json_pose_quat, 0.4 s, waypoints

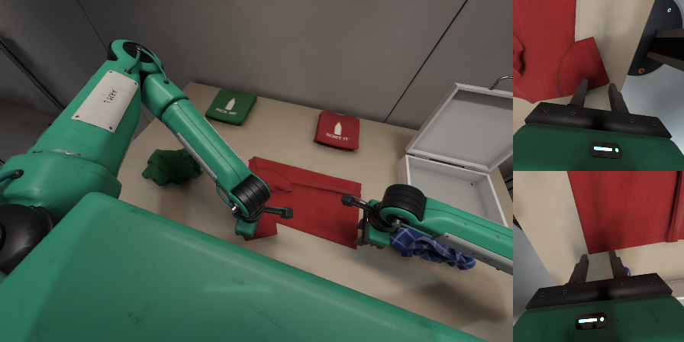R 403 -201 862, 2 0 -100, 100 1 2, 40. L 312 109 862, 1 0 -100, -100 -1 -1, 40. Base. Head 20 55. Camera 123 24 1461, 54 20 -82, 34 -94 0
{"right": {"position": [0.403, -0.201, 0.862], "rotation": [0.006, 0.703, 0.711, 0.007], "gripper": 0.040}, "left": {"position": [0.312, 0.109, 0.862], "rotation": [0.002, -0.712, 0.703, -0.005], "gripper": 0.040}, "base": [0.000, 0.000, 0.000], "head": [0.349, 0.961]}

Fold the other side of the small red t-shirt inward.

{"right": {"position": [0.398, -0.203, 0.847], "rotation": [0.009, 0.703, 0.711, 0.010], "gripper": 0.035}, "left": {"position": [0.311, 0.114, 0.842], "rotation": [0.005, -0.712, 0.703, -0.008], "gripper": 0.037}, "base": [0.000, 0.000, -0.001]}
